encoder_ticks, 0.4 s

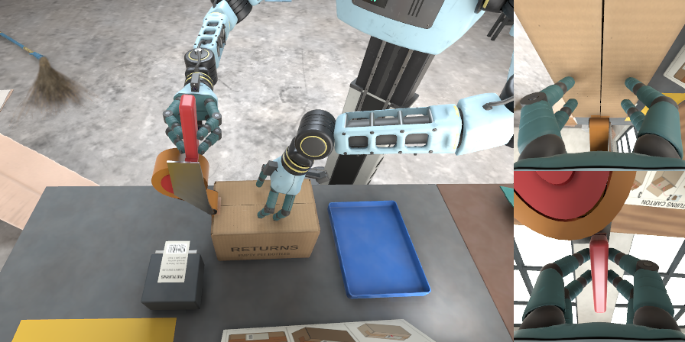R joints 43 41 -55 90 -32 8 -7, 645 -77 379, 70 71 0, -71 70 -9, 15, tips 19 -16 130, 19 15 131, -19 16 131, -19 -15 131. L joints 77 23 -101 82 -107 53 109, 544 25 181, 24 -24 -94, 71 71 0, 68, tips 19 42 130, 19 -42 131, -19 -42 131, -19 42 131. Torso joints 841. Base. Camera 823 241 739, -45 -41 -79, -68 73 1
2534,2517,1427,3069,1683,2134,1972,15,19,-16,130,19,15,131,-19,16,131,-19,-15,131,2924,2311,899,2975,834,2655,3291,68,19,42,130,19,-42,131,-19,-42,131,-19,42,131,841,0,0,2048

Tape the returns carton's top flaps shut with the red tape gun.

2528,2525,1400,3132,1659,2074,1954,1,19,11,116,19,-25,102,-19,-26,101,-19,25,102,2918,2308,893,2972,823,2647,3299,77,19,44,131,19,-50,131,-19,-41,131,-19,42,131,840,0,0,2048
